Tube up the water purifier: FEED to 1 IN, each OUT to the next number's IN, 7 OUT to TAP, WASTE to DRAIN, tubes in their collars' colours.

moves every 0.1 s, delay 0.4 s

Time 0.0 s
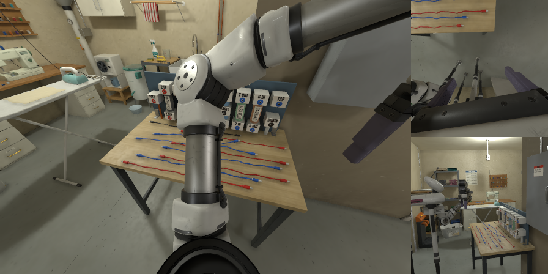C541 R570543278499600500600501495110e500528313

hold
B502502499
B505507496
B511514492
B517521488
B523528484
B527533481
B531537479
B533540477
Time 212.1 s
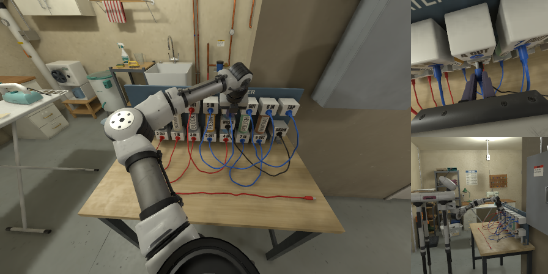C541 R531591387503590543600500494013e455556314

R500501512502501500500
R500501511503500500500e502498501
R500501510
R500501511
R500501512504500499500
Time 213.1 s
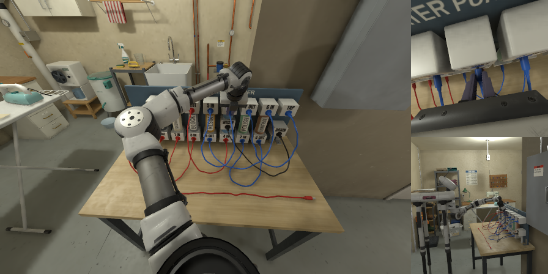C541 R532592393502591542600501494013e459557317

hold
R500501508503500500500
R500501502501500500500
R501500499500500500500
R501500498
R501500498499500500500
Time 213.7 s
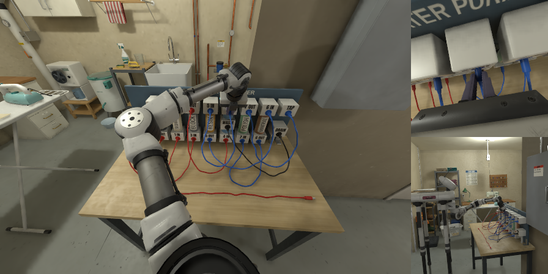C541 R532592394503590544600500493013e459558317

hold
hold
R500500500500500500500
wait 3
R500500499500500500510
hold
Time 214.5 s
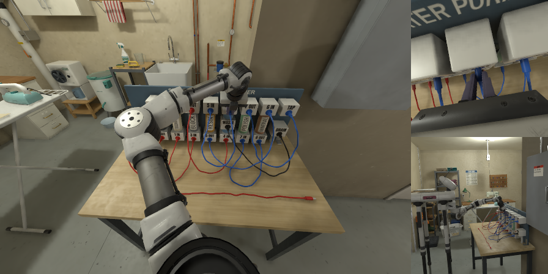C541 R532592393503590543600500494013e458557317

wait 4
R500499500
R500492494
R500483487
R497475477499495500500
R493472469499488500500e494478487
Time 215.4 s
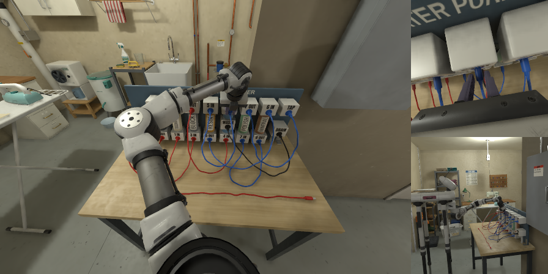C541 R532592393503590543600500494023e458557316

R487477463500483500500e490476483
R481486460500481500500e485481480
R474496460499480500500e481487479
R471501461499480500500e479491478
R469506463499480500500e478493478
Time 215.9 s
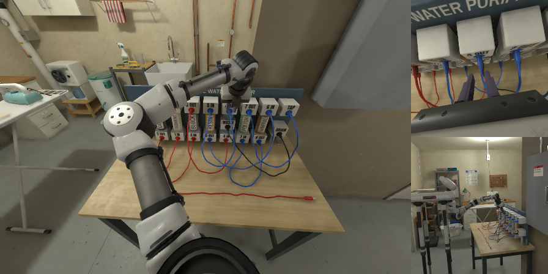C541 R530582383498590543600500504023e456552313

R467510465499480500500e478496477
R465514467499480500500e478498477
R465517469500480500500e478501476
R465520471500481500500e479502477
R465522472499481500500e480504477
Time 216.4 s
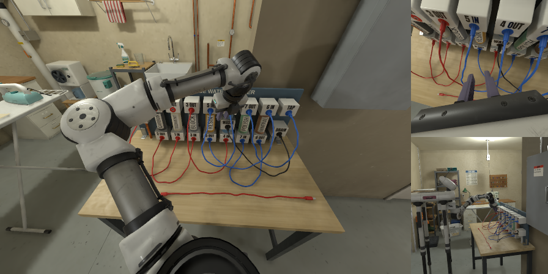C541 R518580365485590541594500535023e447545302

R466524474499480500500e482505479
R467526475499480500500e483506479
R468527476499480500500
R468529477499480500500
R469530477500481500500
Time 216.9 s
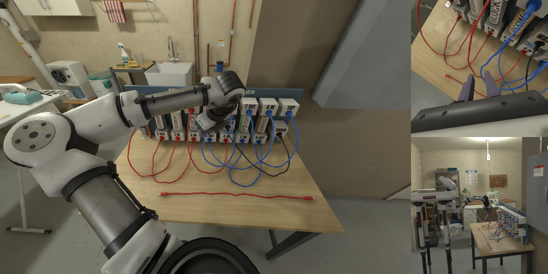C541 R498591348471590532574500567023e436545290

R470531478500481500500
R470531478500481500500e487509480
R471532479500480500500e488509481
R471533479499480500500e489511482
R472534480499480500500e489513483
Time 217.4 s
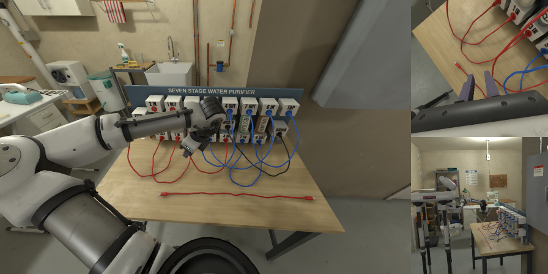C541 R482605336462590520547500588023e427550280

R473535481500481500500e490515484
R474535482500481500500e490515484
R480531486500485500500
R486524491500490500500
R493514496500495500500
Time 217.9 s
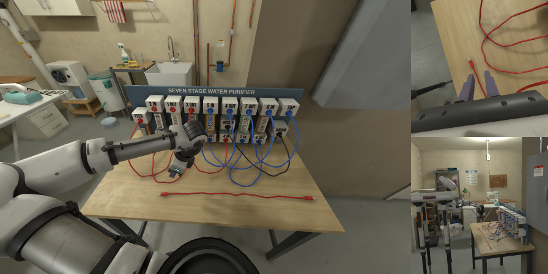C541 R467622325458591505513500599023e420555270

hold
hold
hold
R496507500
R492515499500501500500
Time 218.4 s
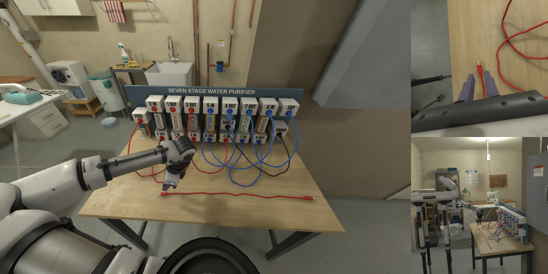C541 R459634320458591497493500600023e417562265

R492522498
R494524499500502500500
R496526500e498510501
R497526500
R499521500
R500515500
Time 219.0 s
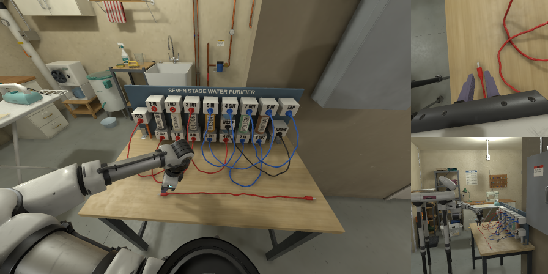C541 R457639320458591497494500600023e416565264

R500508500
hold
hold
R500501500500500500477
hold
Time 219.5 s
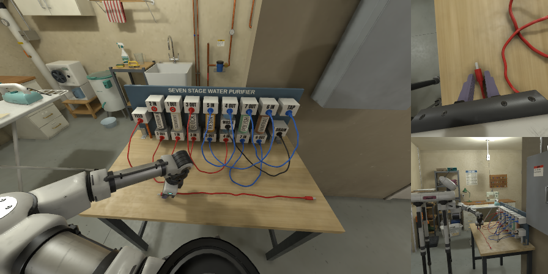C541 R456651320458591498496500600023e415570265

hold
R500501500
hold
hold
R500495500501501500500
R501484500501503500500
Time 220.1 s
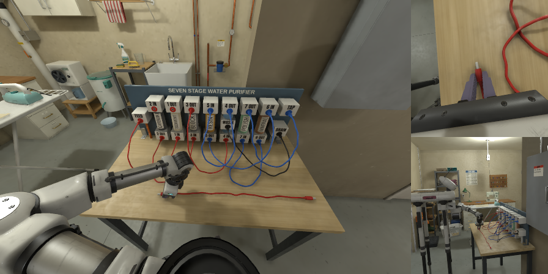C541 R456651320458591498496500600014e415571265

R498469499500507500500
R491456497500513500500e501470472
R484450495500518500500e501466457
R479449494500520500500
R476451494499519500500
R474453494500519500500
